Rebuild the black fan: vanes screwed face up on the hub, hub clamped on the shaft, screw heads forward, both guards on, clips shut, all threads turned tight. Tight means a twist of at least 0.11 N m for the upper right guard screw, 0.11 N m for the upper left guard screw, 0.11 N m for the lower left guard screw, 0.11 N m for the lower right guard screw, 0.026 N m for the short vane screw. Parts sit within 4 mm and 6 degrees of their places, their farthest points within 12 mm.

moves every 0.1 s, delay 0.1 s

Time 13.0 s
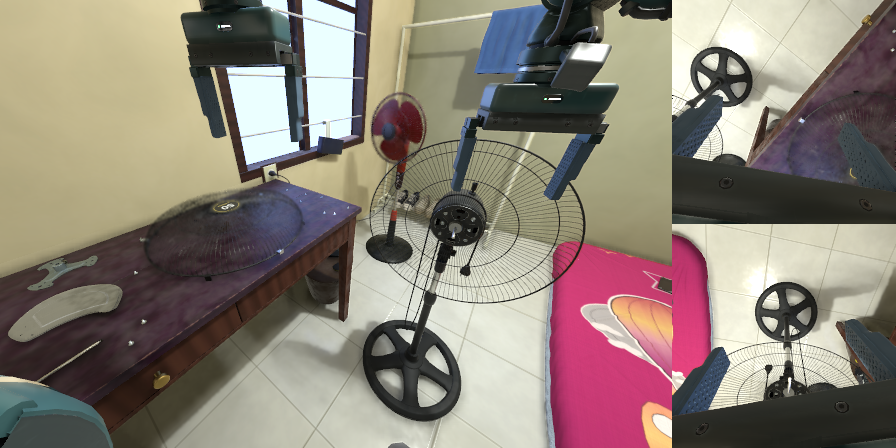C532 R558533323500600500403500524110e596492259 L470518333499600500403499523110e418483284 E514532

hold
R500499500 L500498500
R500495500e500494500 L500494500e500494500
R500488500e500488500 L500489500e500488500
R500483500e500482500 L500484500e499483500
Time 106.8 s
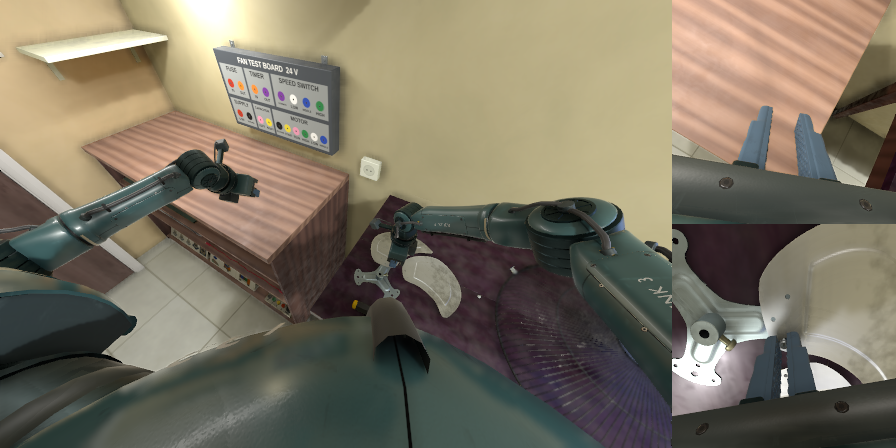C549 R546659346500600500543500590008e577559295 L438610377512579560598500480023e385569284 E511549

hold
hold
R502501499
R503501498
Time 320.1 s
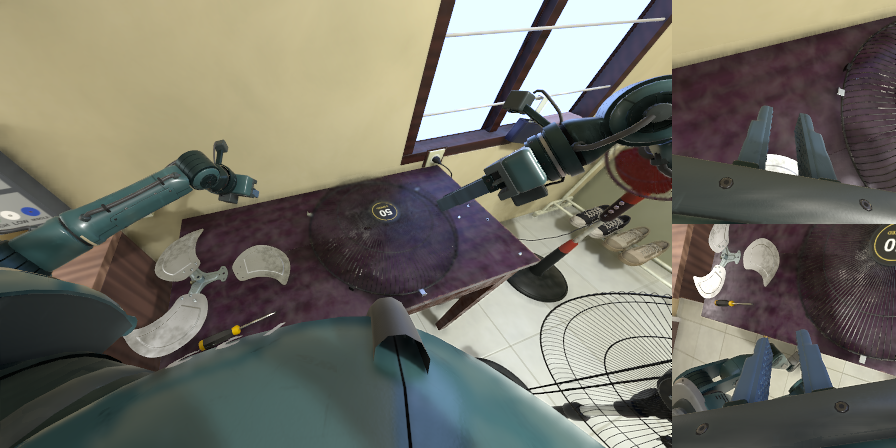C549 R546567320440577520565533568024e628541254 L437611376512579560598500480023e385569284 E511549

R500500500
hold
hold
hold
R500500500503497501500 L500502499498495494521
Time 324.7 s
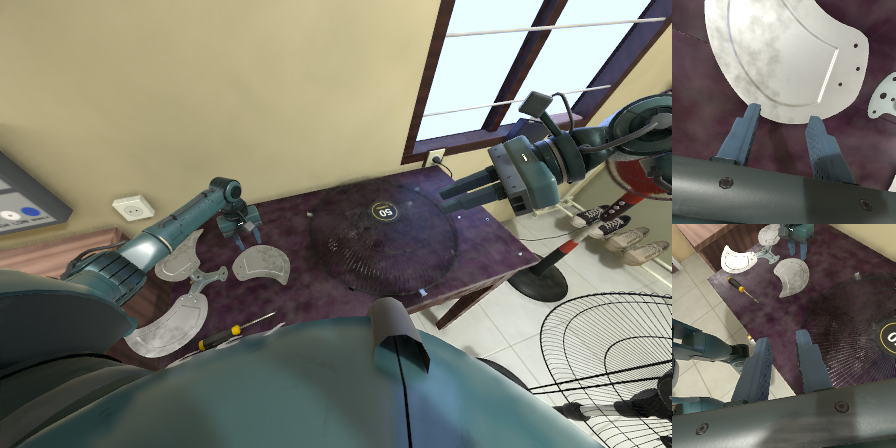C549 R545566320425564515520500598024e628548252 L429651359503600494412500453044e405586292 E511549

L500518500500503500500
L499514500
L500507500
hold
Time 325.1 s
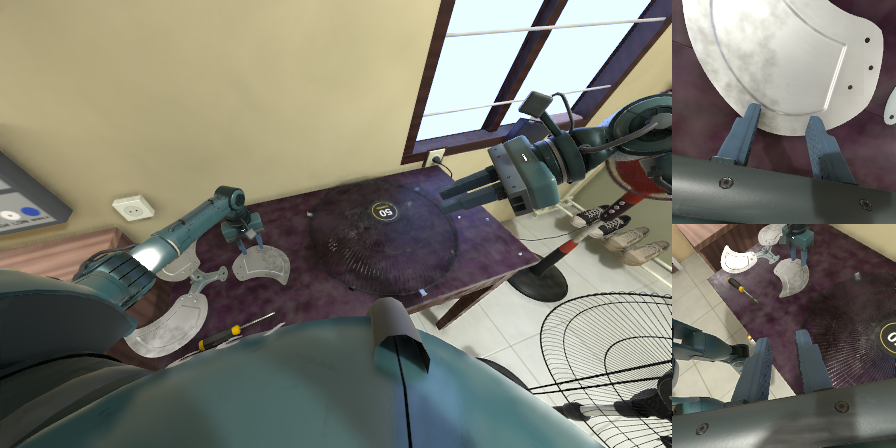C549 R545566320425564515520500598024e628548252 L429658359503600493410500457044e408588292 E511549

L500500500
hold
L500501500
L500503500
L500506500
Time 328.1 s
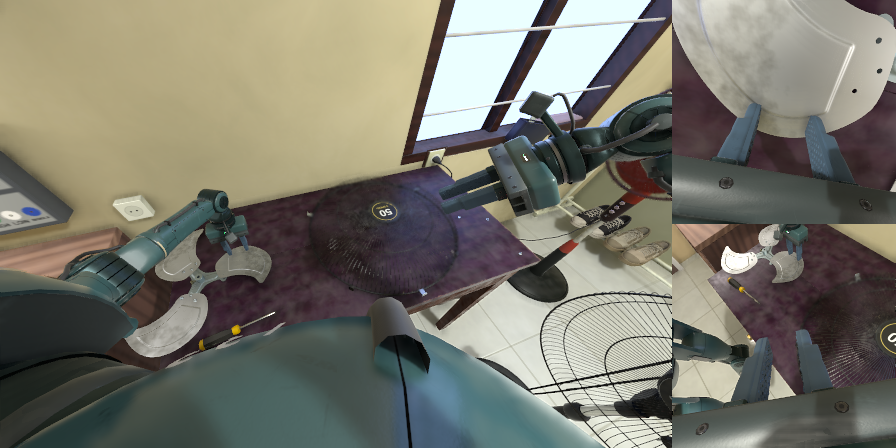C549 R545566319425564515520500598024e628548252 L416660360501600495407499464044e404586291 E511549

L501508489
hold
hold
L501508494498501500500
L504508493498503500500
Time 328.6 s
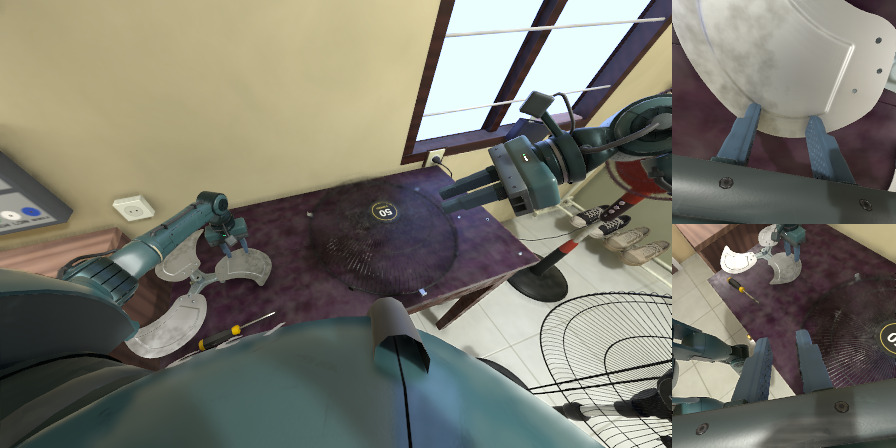C549 R545566319425564515520500598024e628548252 L416660358501600495407499464044e402586289 E511549

L505508493498504500500
hold
hold
hold
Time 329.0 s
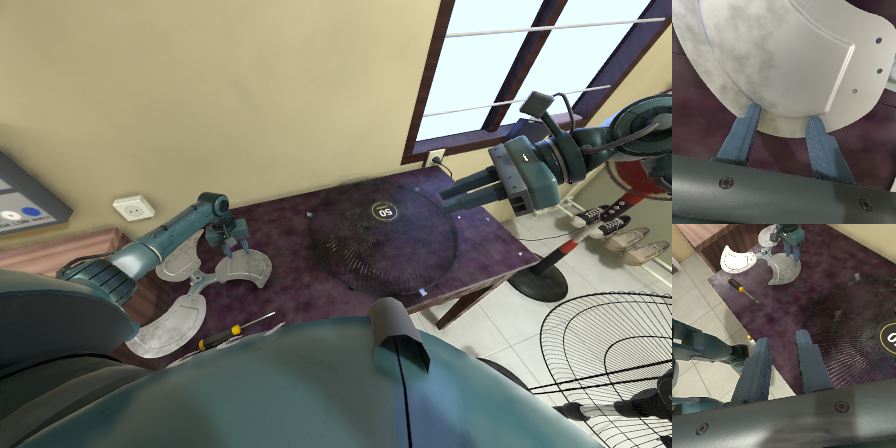C549 R545566319425564515520500598024e628548252 L417660357501600495406499467044e402587289 E511549

L502508495498501499500
L503508494498502499500
L503507494498502499500
hold
hold
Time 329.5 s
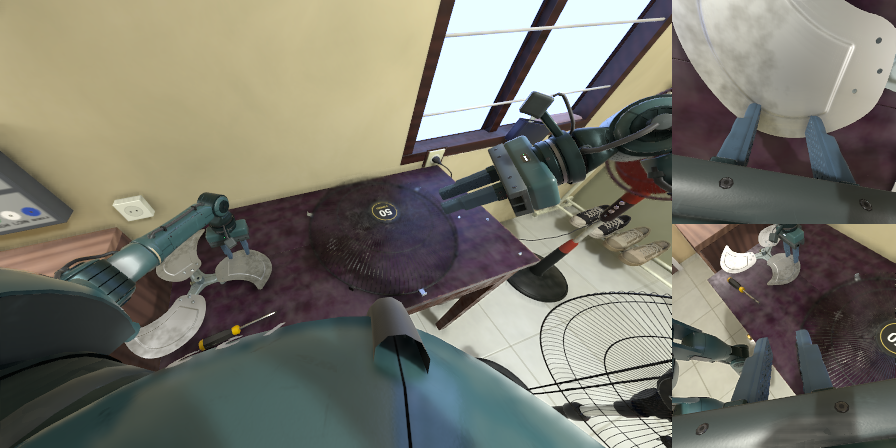C549 R545566319425564515520500598024e628548252 L418660356501600495405500468044e401587288 E511549

hold
L500502498499500500500
L501502497499501499500
L501500497
L501498497
L500495499499500500500
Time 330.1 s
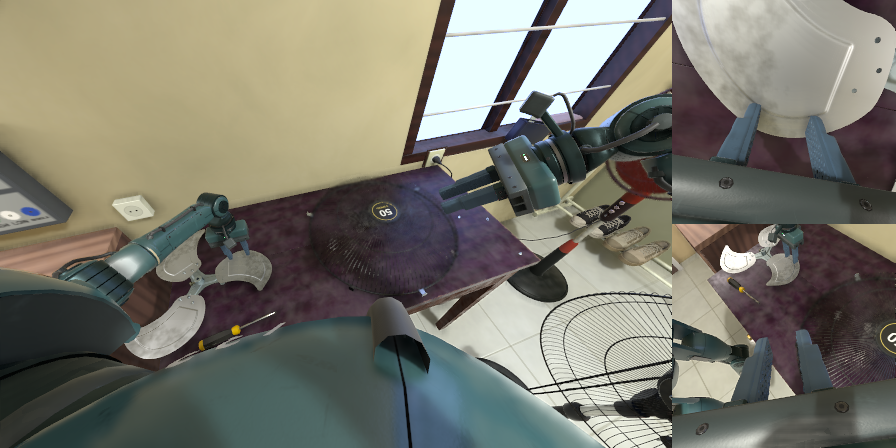C549 R545566319425564515520500598024e628548251 L418660355502600494405500469044e401587288 E511549

L500493500
hold
L500498500
hold
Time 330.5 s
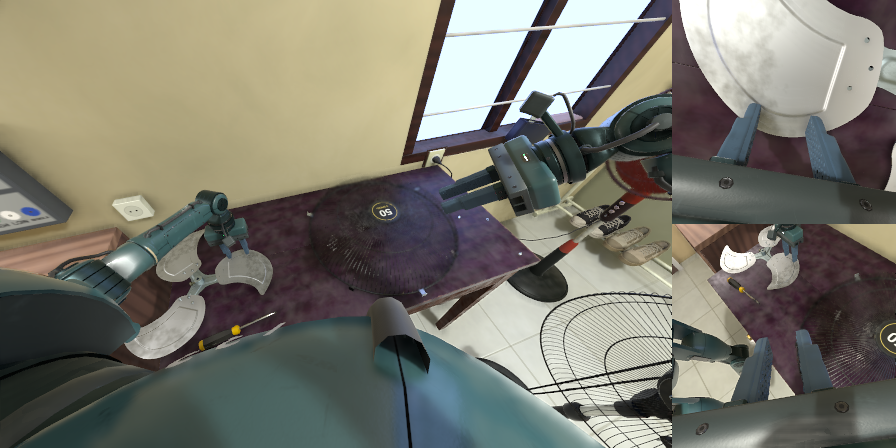C549 R545566319425564515520500598024e628548251 L418658355502600493405500469044e400586287 E511549

hold
hold
L500504501500499500500
L500507501
hold
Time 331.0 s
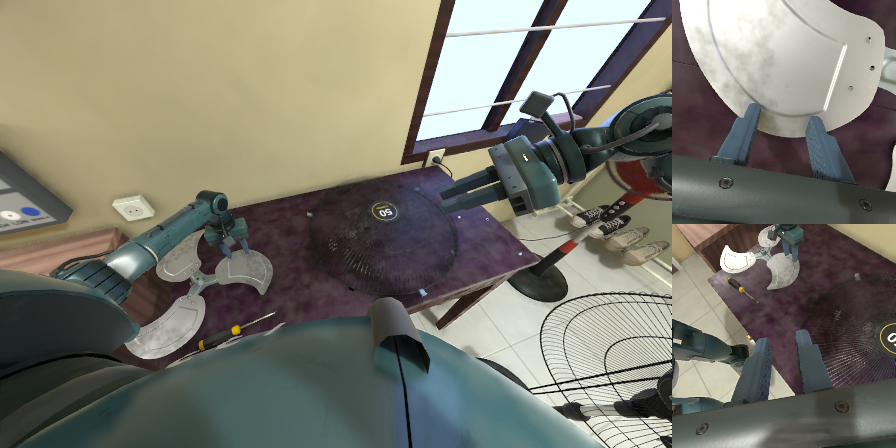C549 R545566319425564515520500598024e628548251 L418659355502600493405500468044e400586288 E511549

hold
hold
L500502500
L500505499
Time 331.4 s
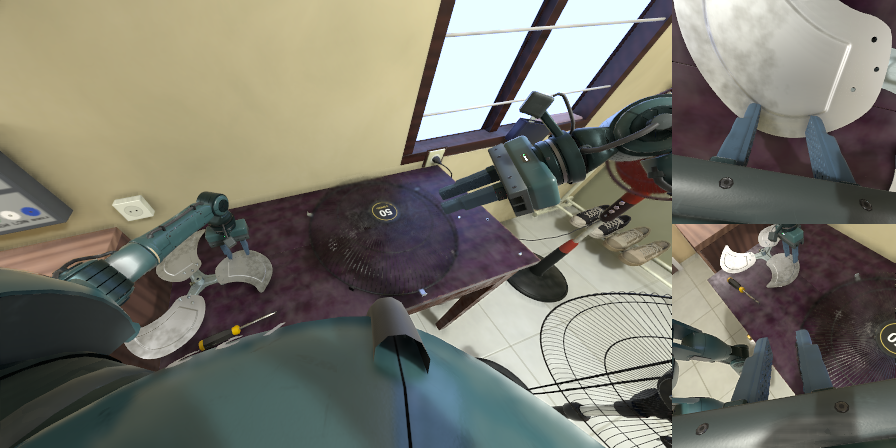C549 R545566319425564515520500598024e628548251 L418659355502600493405500468044e401586288 E511549

L501507499
L501508499
L501509499
hold
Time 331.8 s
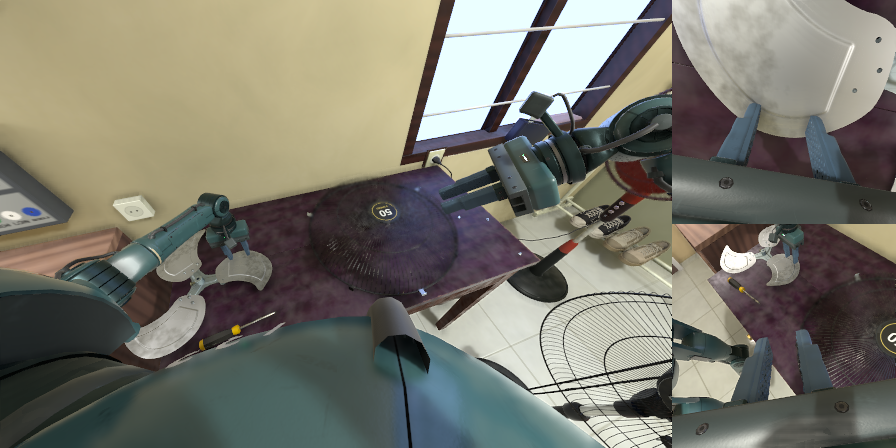C549 R545566320425564515520500598024e628548252 L418660356502600494405500468044e401587288 E511549

R499501502
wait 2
L500509497
L499508495499502499500
L499507494
L499507494499502500500
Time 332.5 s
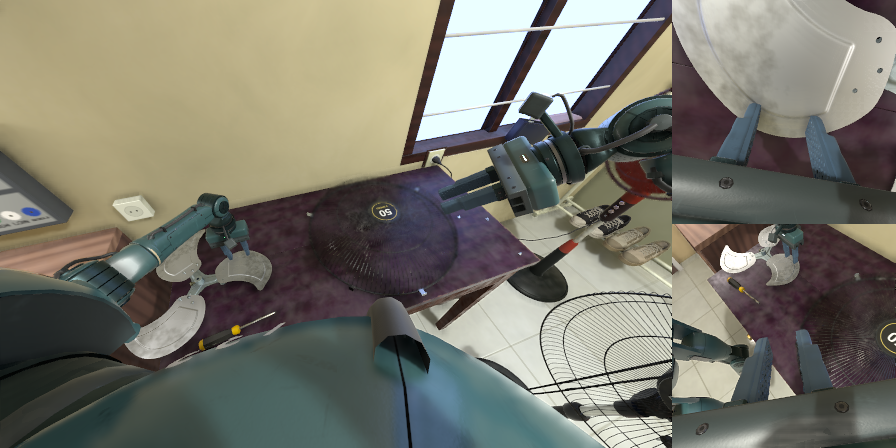C549 R545566320425564515520500598024e628548252 L418660355502600494405500469044e401587288 E511549

hold
hold
hold
L500501498499500500500
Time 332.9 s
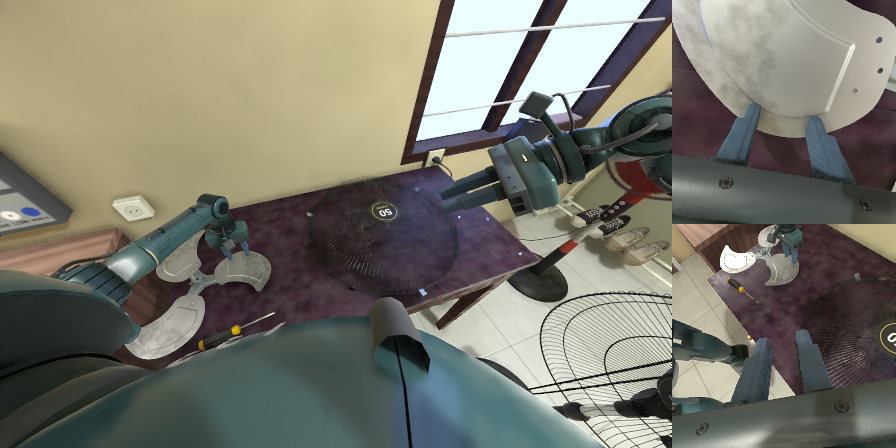C549 R545566320425564515520500598024e628548252 L418660355501600495404500471044e400587287 E511549

L499502496498500500500
L499500496
L500498497
L500495499
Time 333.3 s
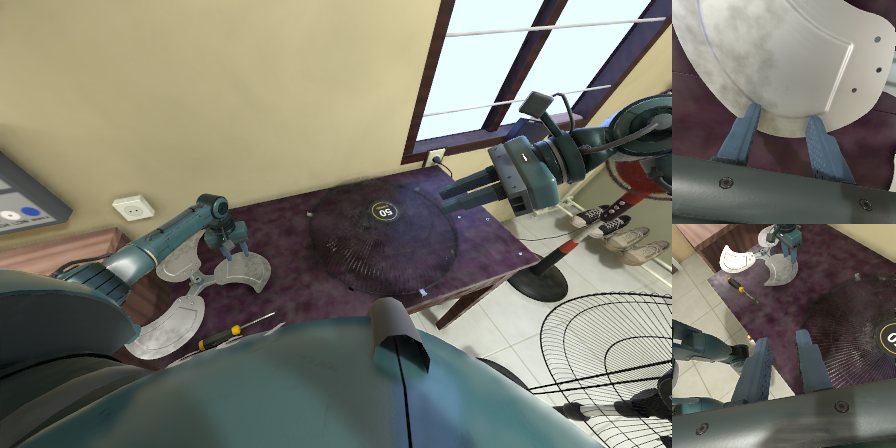C549 R545566319425564515520500598024e628548252 L418660354501600494404499471044e400587287 E511549

L500493500
L500495500
hold
hold
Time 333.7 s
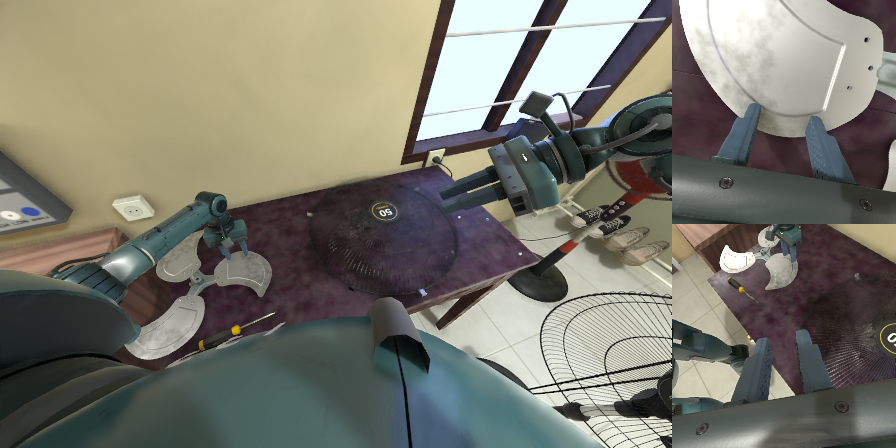C549 R545566320425564515520500598024e628548252 L418658354501600493404499471044e399586286 E511549

hold
L500490500
L500479500
L500467501
L500461501500500499500
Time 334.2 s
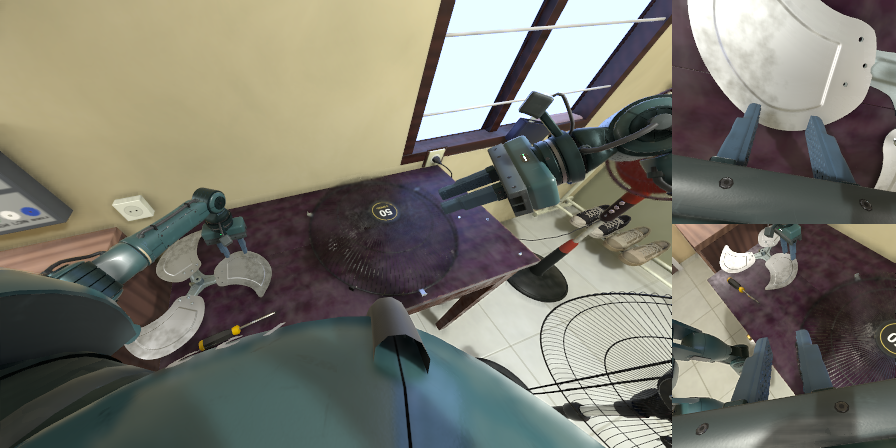C549 R545566319425564515520500598024e628548251 L418653353501600494404499471044e398585286 E511549

L500456501
L500458500
L500464501
L500473500
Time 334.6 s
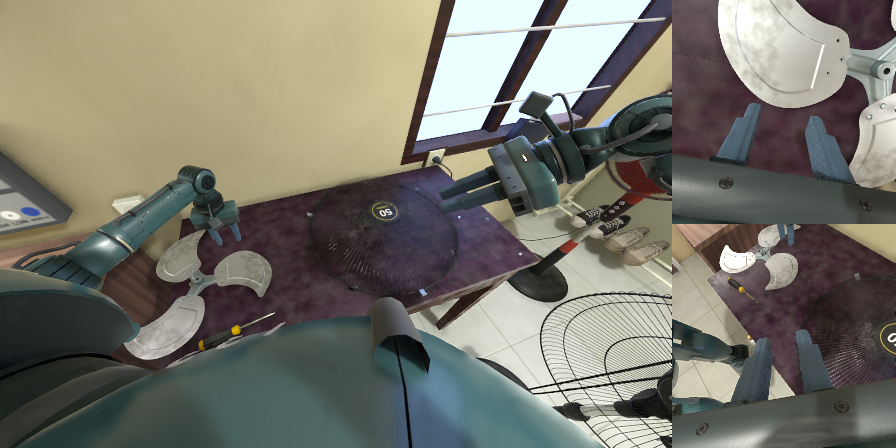C549 R545566320425564515520500598024e628548251 L418636354502600494404500471044e393579286 E511549

L500486500
hold
hold
hold
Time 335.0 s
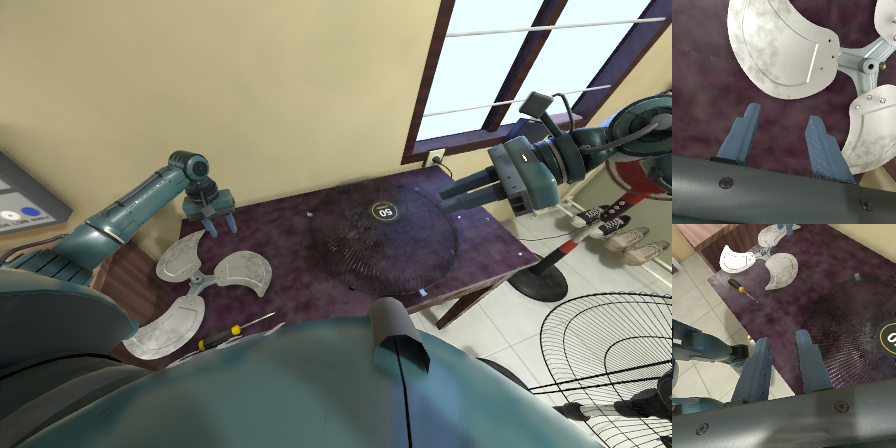C549 R545566319425564515520500598024e628548251 L418629354502600494404500471044e392577286 E511549

L500500500
hold
B499499496
B497496483
B494491466
B491487450
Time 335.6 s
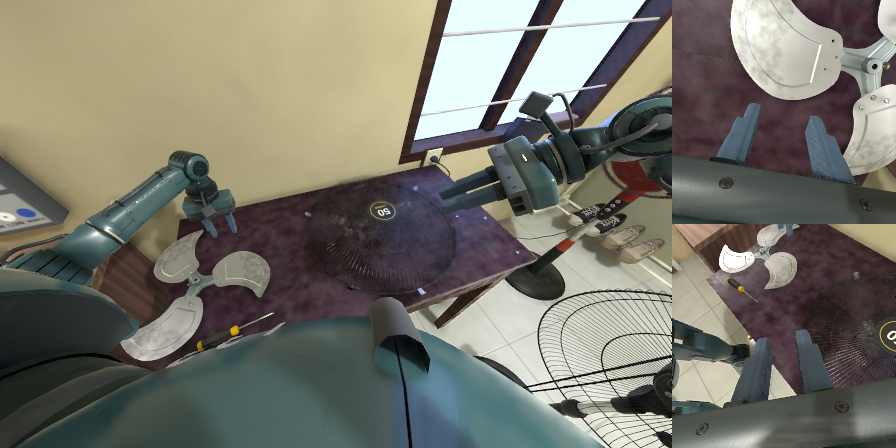C549 R545566319425564515520500598024e628548251 L418629353502600493404500471044e392577286 E512549

B489484439
B488483434
B488483434
B489485440
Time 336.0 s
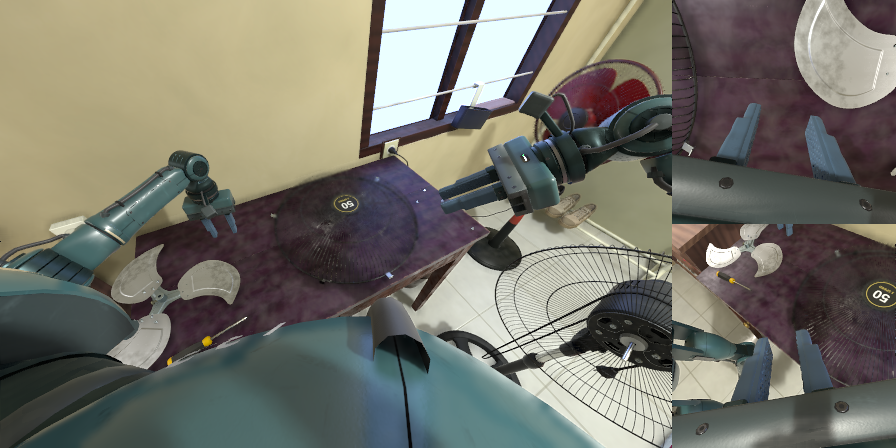C549 R545566319425564515520500598024e628548251 L418629354502600493404500471044e392577286 E511549

B491488451
B494492467
B497496485
B502499492
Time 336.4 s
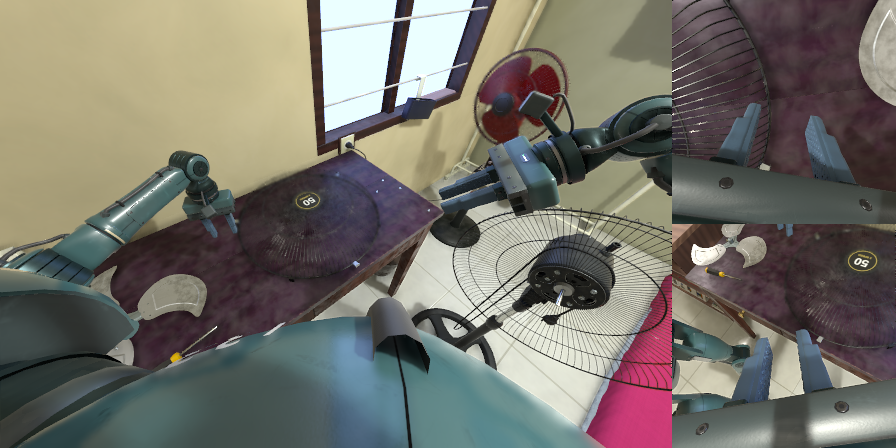C549 R545566320425564515520500598024e628548252 L418628354502600493404500471044e391577287 E511549

B507501487
B513501473
B517501461
B522501450
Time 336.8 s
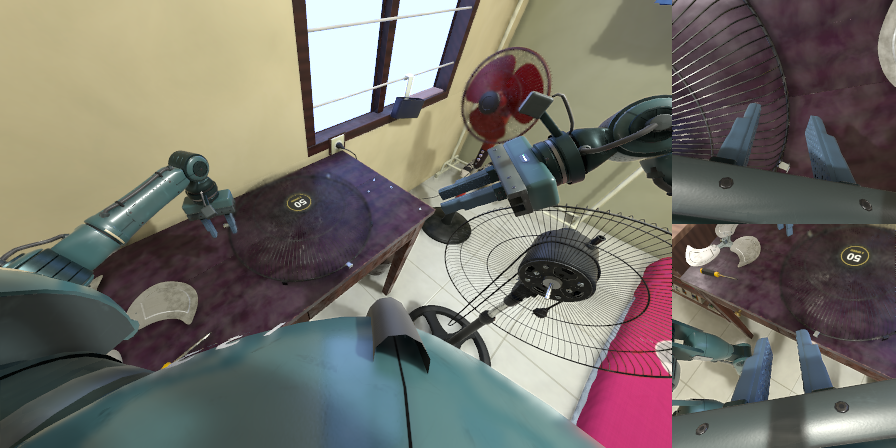C549 R545566319425564515520500598024e628548252 L418629354502600494404500471044e392577287 E511549

B526501441
B530500433
B532500428
B535500423
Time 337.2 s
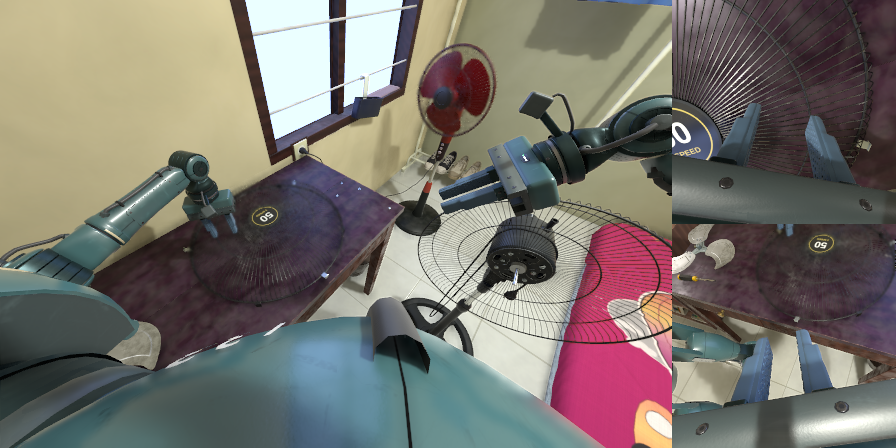C549 R545566319425564515520500598024e628548251 L418629354502600493404500471044e392577287 E511549

B536501421
B536500420
B535500421
B533500425
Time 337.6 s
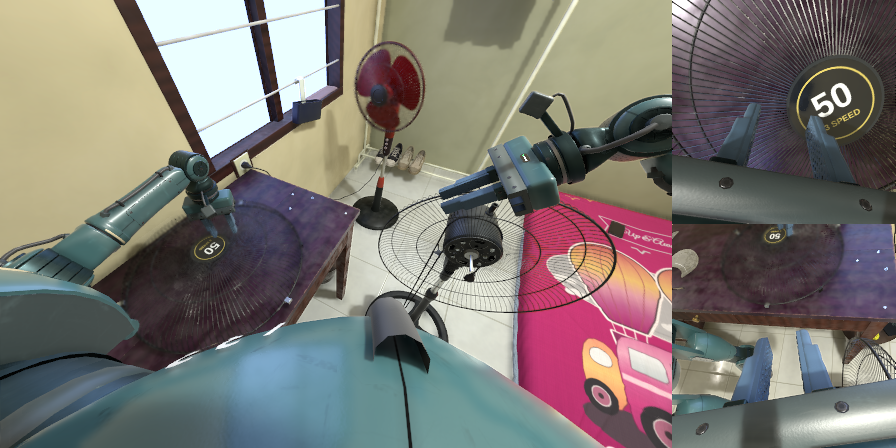C549 R545566319425564515520500598024e629548249 L418629354502600493404500471044e394577292 E511549

B531501430
B528501436
B525501444
B521500454
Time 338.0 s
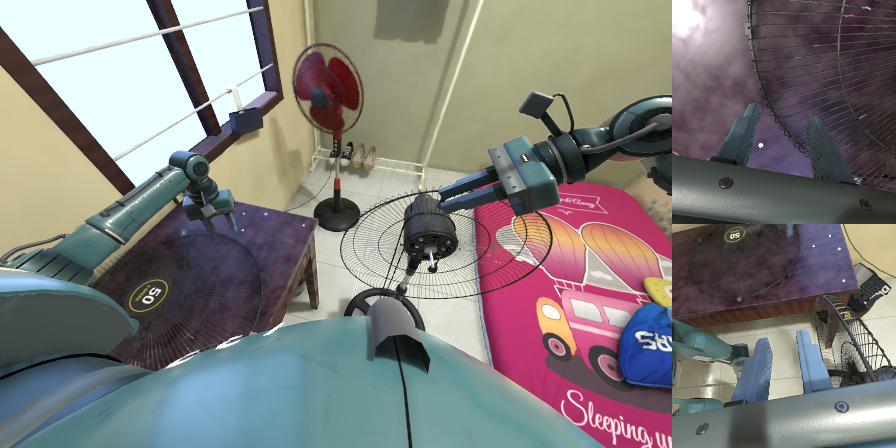C549 R545566319425564515520500598024e628548251 L418629353502600493404500471044e392577286 E511549

B516500465
B510501477
B505501488
hold
